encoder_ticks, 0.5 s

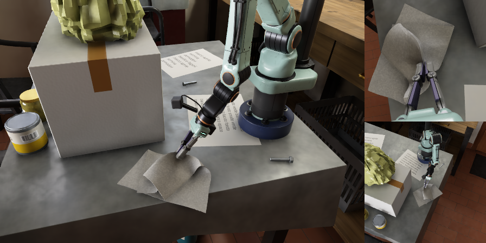R joints 58 42 5 140 25 -27 -139, 122 -311 51, -1 -54 -84, -100 -1 2, 2. Camera 640 -435 540, -78 19 -59, 24 97 0
2708,2521,2108,3645,2332,1739,461,2

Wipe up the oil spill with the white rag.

2733,2391,2075,3506,2322,1942,381,0
